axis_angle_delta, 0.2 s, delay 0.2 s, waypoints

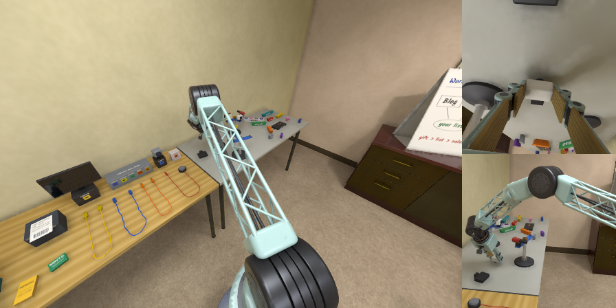R 922 -564 50, -15 -55 -82, 95 -31 4, 54. Camera 43 150 812, 57 -55 -61, -69 -72 0

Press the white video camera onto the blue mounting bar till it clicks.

position: 0.1 -1.9 3.9; rotation: 0.10 -0.91 -0.40 14.6; gripper: 4.5
